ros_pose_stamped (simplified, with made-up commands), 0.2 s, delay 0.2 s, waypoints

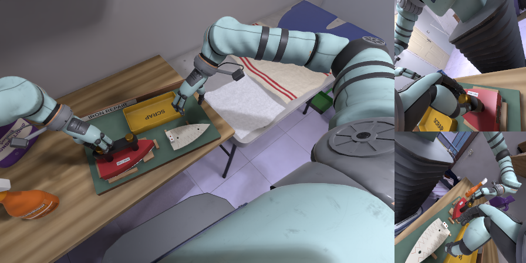R 396 -200 179, 0 -1 -100, -7 100 -1, 51, tips 13 8 104, 18 71 105, 4 71 105. L 412 77 136, 0 1 -100, 59 81 1, 16, tips 13 -24 104, 18 -53 105, 3 -52 105. Base. Camera 88 -35 620, 43 -27 -86, -49 -87 3
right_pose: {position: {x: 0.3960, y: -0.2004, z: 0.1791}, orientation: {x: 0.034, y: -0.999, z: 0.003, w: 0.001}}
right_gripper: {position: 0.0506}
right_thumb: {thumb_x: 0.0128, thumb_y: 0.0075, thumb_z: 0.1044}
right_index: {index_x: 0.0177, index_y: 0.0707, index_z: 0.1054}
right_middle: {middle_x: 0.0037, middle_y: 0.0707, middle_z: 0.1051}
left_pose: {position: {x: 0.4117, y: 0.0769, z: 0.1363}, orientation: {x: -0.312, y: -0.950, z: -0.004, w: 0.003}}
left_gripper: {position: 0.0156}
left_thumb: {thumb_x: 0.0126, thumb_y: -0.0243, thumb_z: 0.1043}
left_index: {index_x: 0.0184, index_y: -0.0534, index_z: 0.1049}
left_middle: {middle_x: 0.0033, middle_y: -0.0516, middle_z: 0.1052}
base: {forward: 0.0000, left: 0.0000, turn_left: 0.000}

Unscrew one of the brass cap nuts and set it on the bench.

right_pose: {position: {x: 0.3960, y: -0.2005, z: 0.1786}, orientation: {x: 0.038, y: -0.999, z: 0.003, w: 0.003}}
right_thumb: {thumb_x: 0.0124, thumb_y: 0.0080, thumb_z: 0.1044}
right_index: {index_x: 0.0177, index_y: 0.0709, index_z: 0.1054}
right_middle: {middle_x: 0.0038, middle_y: 0.0708, middle_z: 0.1051}
left_pose: {position: {x: 0.4104, y: 0.0767, z: 0.1370}, orientation: {x: -0.013, y: -1.000, z: 0.001, w: 0.000}}
left_gripper: {position: 0.0010}
left_thumb: {thumb_x: 0.0137, thumb_y: -0.0383, thumb_z: 0.0996}
left_index: {index_x: 0.0170, index_y: -0.0449, index_z: 0.1017}
left_middle: {middle_x: 0.0041, middle_y: -0.0469, middle_z: 0.1028}
